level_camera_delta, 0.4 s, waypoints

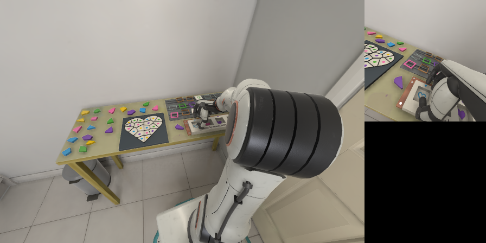R 84 564 581, -30 95 -6, -21 -1 98, 28, tips 24 31 155, 24 101 156, 9 62 105, -14 57 94, -30 55 84. Base. Camera 603, 0 69 72, 100 0 0

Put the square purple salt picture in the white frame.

R537495643504491485500t500501500i500500500m500500500r500500500l500500500
